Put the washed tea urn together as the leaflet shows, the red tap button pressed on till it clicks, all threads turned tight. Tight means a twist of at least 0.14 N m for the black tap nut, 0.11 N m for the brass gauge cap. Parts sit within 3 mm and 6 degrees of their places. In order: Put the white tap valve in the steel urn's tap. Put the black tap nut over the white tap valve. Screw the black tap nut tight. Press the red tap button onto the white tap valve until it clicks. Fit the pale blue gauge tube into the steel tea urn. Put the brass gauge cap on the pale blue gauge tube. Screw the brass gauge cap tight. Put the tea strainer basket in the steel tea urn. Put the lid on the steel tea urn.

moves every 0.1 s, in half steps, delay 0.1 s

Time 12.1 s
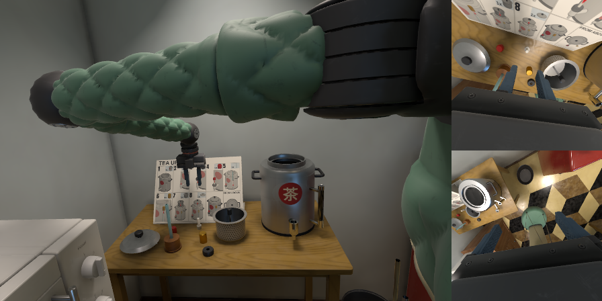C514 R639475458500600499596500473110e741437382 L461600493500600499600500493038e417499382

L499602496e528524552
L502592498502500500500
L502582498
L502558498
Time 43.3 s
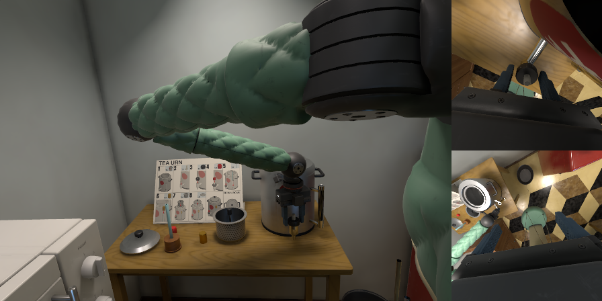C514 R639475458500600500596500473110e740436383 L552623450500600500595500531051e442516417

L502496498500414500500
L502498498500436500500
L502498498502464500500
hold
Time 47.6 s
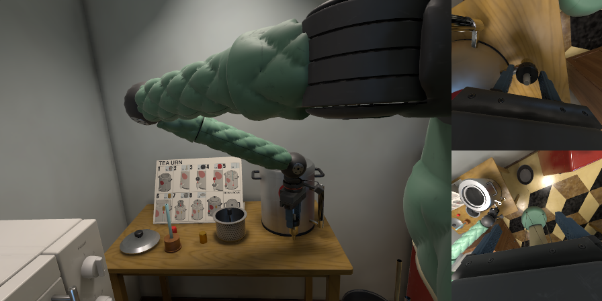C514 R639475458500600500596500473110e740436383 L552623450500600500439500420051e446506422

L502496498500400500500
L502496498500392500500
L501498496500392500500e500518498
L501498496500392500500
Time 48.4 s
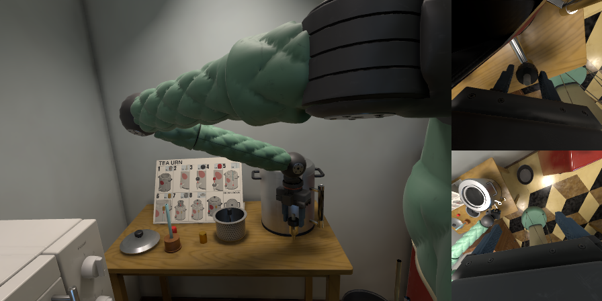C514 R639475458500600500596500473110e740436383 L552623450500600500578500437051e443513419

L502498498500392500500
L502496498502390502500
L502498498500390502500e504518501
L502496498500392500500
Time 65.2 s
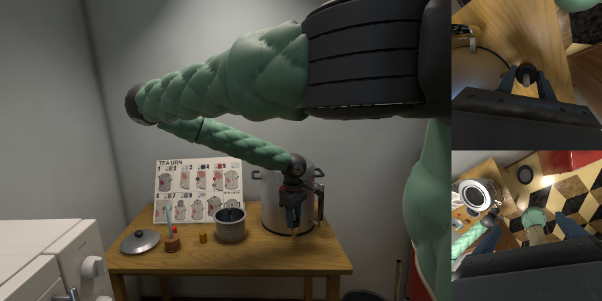C514 R639475458500600500596500473110e740437383 L553624450500600500429500429041e446506423

hold
hold
hold
hold
L500482498
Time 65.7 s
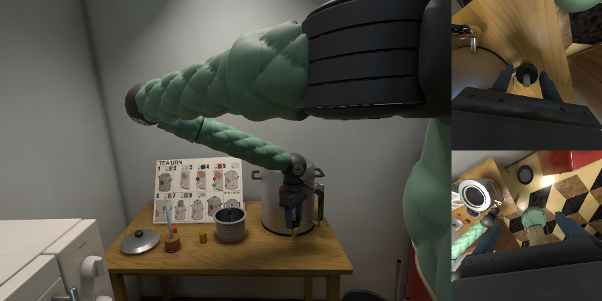C514 R639475458500600500596500473110e740437383 L553624450500600499429500429054e446506423

L498462500502500502500
L500442500
L498434498
L479438497500498500500
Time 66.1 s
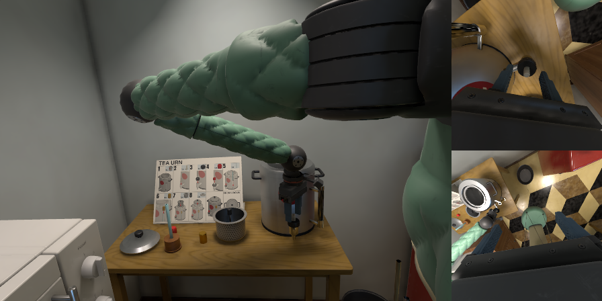C514 R639475458500600500596500473110e740437383 L552616450500600500429500430054e444504421

L455446497500496500500e459476460
L423458500500488500500e446484438
L401468501500482500500e435492419
L389480503500478500500e436494413
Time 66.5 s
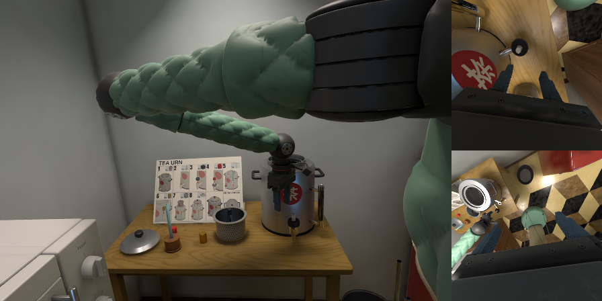C514 R639475458500600500596500473110e740437383 L540605450500600501434500425054e434499410

L390486507500476500500e447500417
L387490514500476500500e453500420
L389496517500476500500
L392500521500476502500
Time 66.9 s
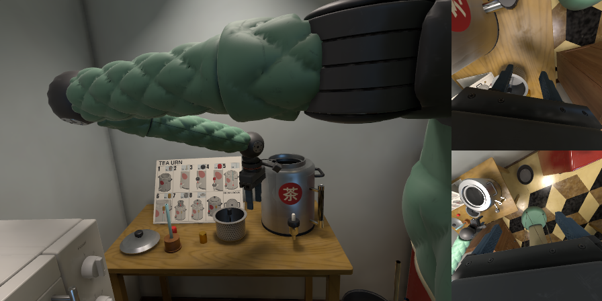C514 R639475458500600500596500473110e740437383 L516604453501600500447501415054e420499389

L388502523500476502500
L391506529500476500500
L391510531500476500500
L394512535500476502500
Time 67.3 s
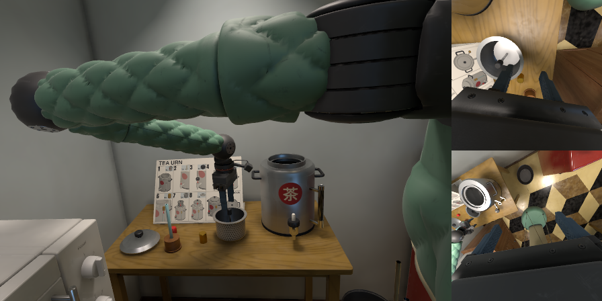C514 R639475458500600500596500473110e740437383 L492605459501600500463500407054e414499374

L397514538500476502500
L401518542500476502500
L404522543500476500500
L402526548502476500500
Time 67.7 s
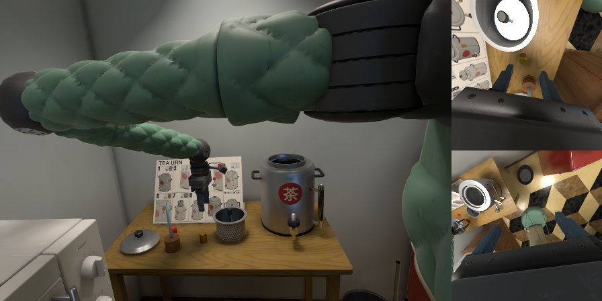C514 R639475458500600500596500473110e740437382 L470609467500600500481500402054e412500368

L406530549502476502500
L409536553500476502500
L413542554500476502500e522504561
L419552553500476502500e529506572
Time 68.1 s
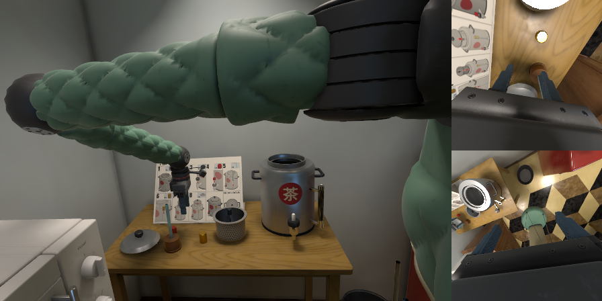C514 R639475458500600500596500473110e740437382 L449617478500600499498499400054e413500372

L429558552502478502500e535508580
L446568541502482500500e539514581
L462566528502486500500
L480552513
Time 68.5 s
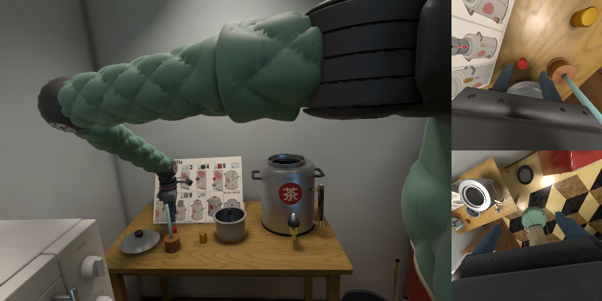C514 R639475458500600500596500473110e741437382 L435632488501600500513499401054e418501384

L492532503
L502512498
L501502496500500502500
hold
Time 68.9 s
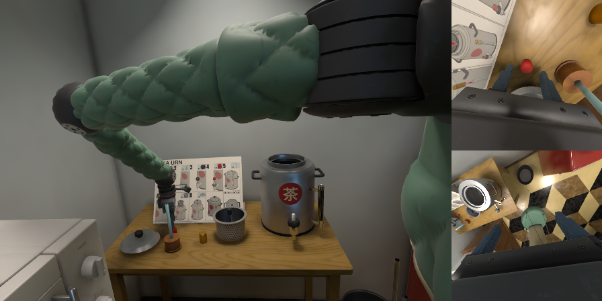C514 R639475458500600500596500473110e741436382 L433639490500600500515500401054e421504390

L502494498
L502496498
L502504498
L502516498
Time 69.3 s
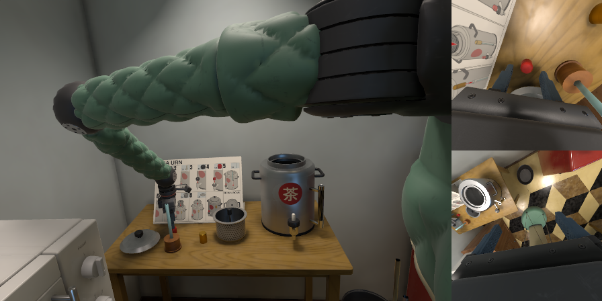C514 R639475458500600500596500473110e741436382 L433639490500600500515500401054e421504390

L502528498
L504534497
L504526497
L502516498
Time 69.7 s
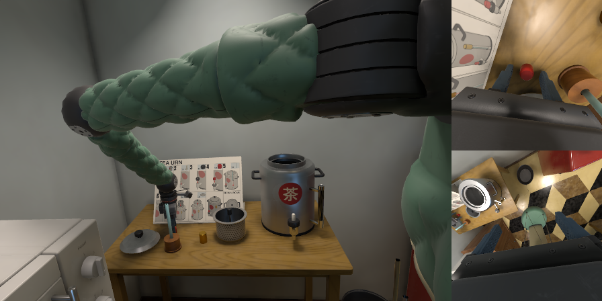C514 R639475458500600500596500473110e741436382 L434646490500600500515500401054e423506393

hold
hold
hold
hold
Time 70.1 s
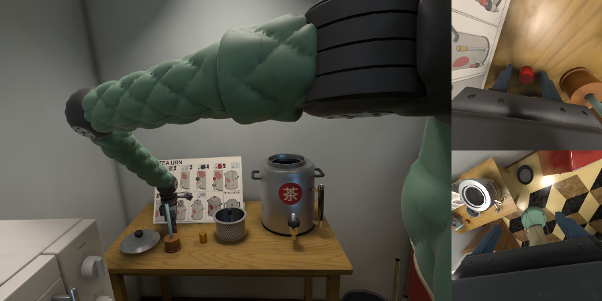C514 R639475458500600500596500473110e741436382 L434647490500600500515500401054e424507395

hold
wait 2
L502494498500500500460
L501494496500500500460
L501494496500500500460
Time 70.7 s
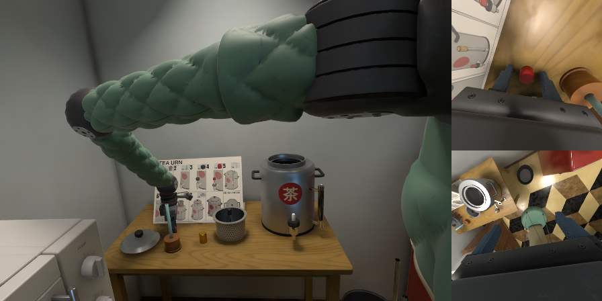C514 R639475458500600500596500473110e741436382 L434647490500600500515500401054e424507395

L502496498500500500460
L502496498500500500471
hold
hold
hold
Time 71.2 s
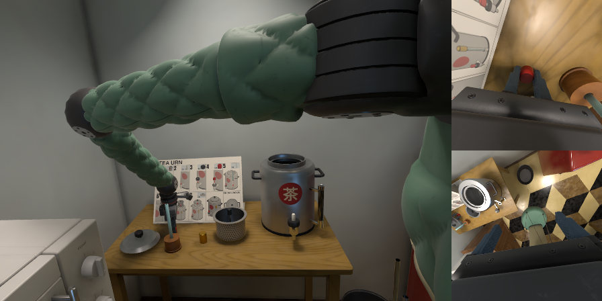C514 R639475458500600500596500473110e741436382 L434647490500600500515500401027e424507394

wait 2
L502480498
L506460497500498500500
L521436491500494500500
L542418481500490500500
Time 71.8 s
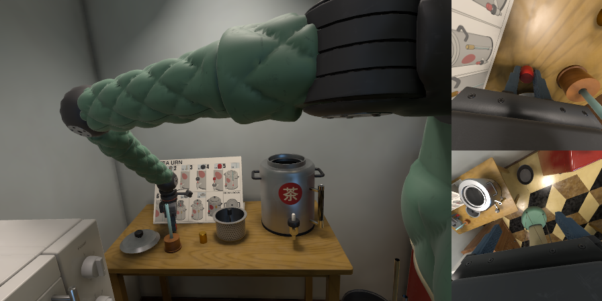C514 R639475458500600499596500473110e741436382 L435642490500600500516500401027e423506392

L563414474500486500500
L579422472500480500500
L590430468500478500500
L592438467500478500500
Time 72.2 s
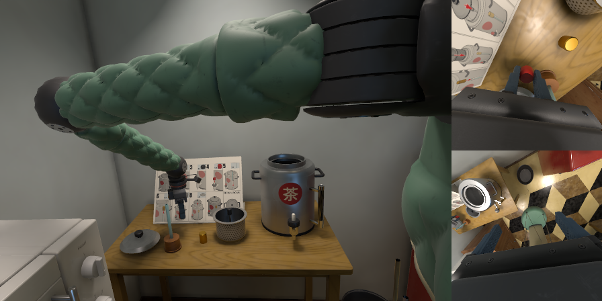C514 R639475458500600500596500473110e741436382 L449626485500600501528501404027e418502383

L594446465500476500500
L598448466500476498500
L598452465500478498500
L600454464498478498500
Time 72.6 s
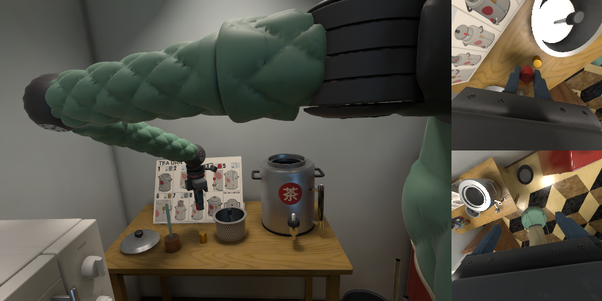C514 R639475458500600499596500473110e741437382 L469614478500600501544501410027e416500379

L601458462498478500500
L603460462500478500500e514494536
L602464464500478500500e516492540
L604464466500476498500e521494545
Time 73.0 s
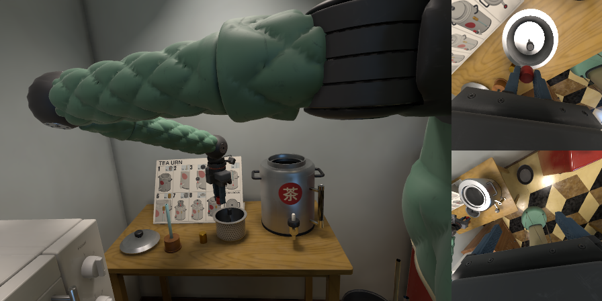C514 R639475458500600500596500473110e741437382 L490606471499600501558501419027e416499380

L604470464500476498500
L603472462500478500500
L605478461500478500500
L605480461500478500500
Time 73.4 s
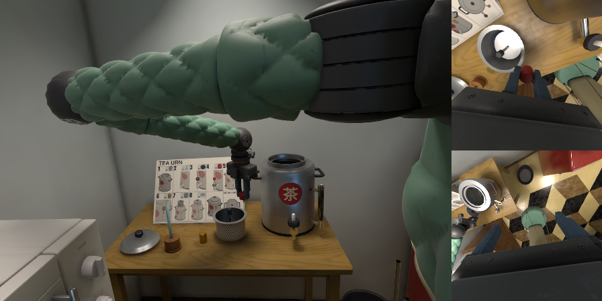C514 R639475458500600500596500473110e740437383 L512601463500600501571501430027e420498388

L605486461500478500500e546496576
L609492461500478498500e553494581
L610502463500476498500
L602514464500478500500
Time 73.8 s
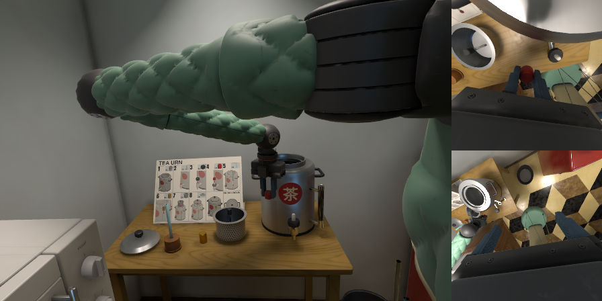C514 R639475458500600500596500473110e740437383 L535599456500600501582500443027e428498402

L584530469500484500500
L567542473500488498500e559522564
L536540484e539518541
L515530492e526512526
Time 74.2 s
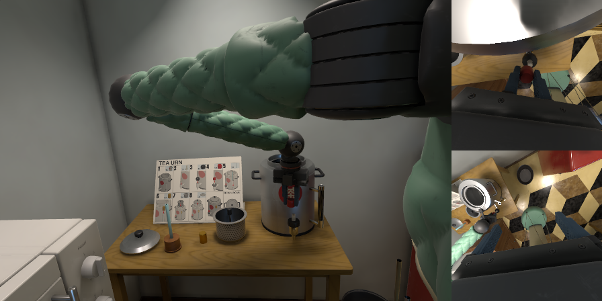C514 R639475458500600500596500473110e740436383 L552606450500600500588500453027e440501416

L503514495
hold
hold
hold
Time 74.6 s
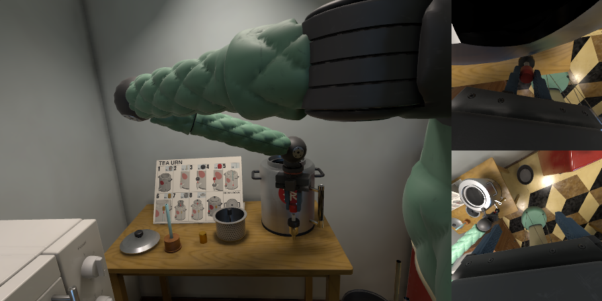C514 R639475458500600500596500473110e740437383 L553610450500600500588500453027e442502418

hold
hold
L500498500
hold
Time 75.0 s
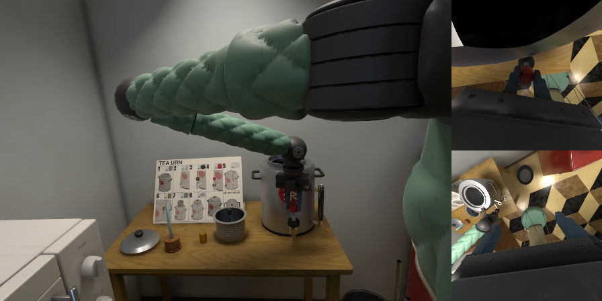C514 R640475458500600500596500473110e740437383 L553610450500600500588500452027e442502419

hold
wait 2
L502500498
L502504498
L502506498
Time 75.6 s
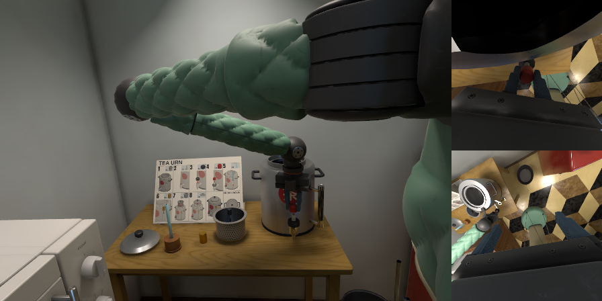C514 R639475458500600500596500473110e740437383 L552610450500600500588500453027e442502419

L502506498
L502506498
L502508498
L501508496
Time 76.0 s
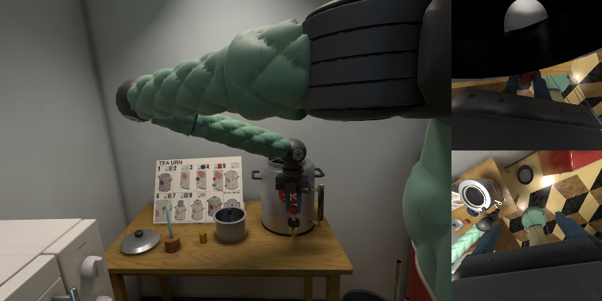C514 R639475458500600500596500473110e740437383 L553612450500600500588500453027e442503419

L501508496
L502508498
L502508498
L500506498
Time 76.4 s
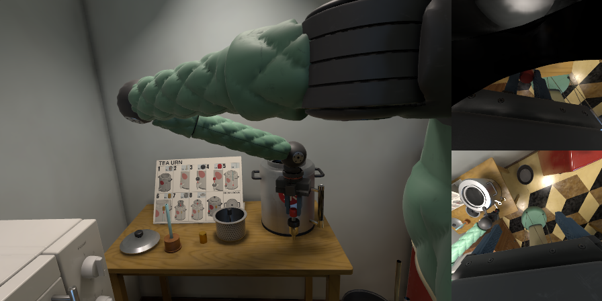C514 R639475458500600500596500473110e740437383 L553614450500600500588500453027e443504420

L500506498
hold
L502500498
L502498498
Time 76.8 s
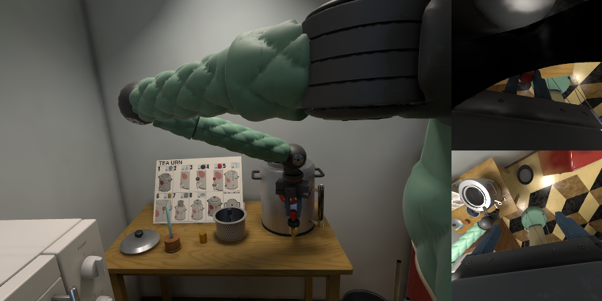C514 R639475458500600500596500473110e740437383 L552616450500600500588500452027e443505420

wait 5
L502500498
L502504498
L502508498
L502510498
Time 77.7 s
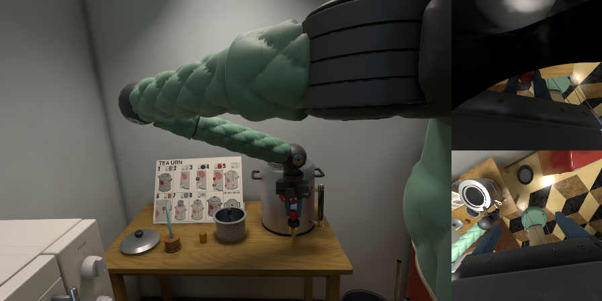C514 R639475458500600500596500473110e740437383 L553616450500600500588500452027e443505420

L500512498
L499514496
hold
hold
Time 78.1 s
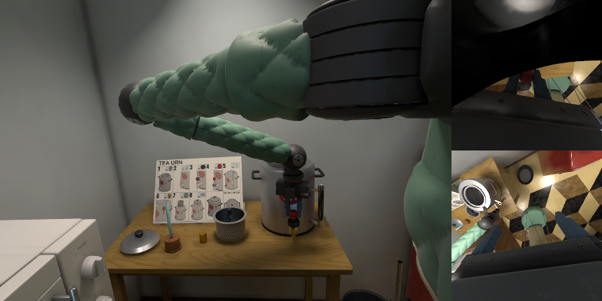C514 R639475458500600500596500473110e740437383 L553616450500600500588500452027e443505420

hold
L500508498
L500502498
L502500498
L502496498
hold
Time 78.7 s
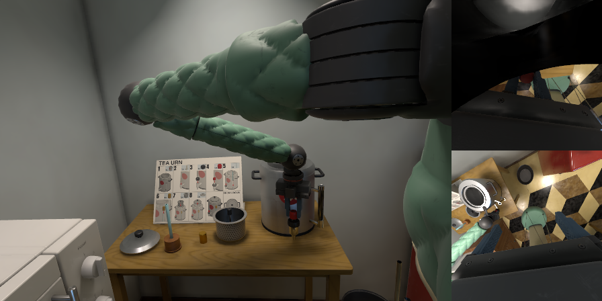C514 R639475458500600500596500473110e740437383 L553616450500600500588500452027e443505420

hold
L502496498500500500513
hold
hold
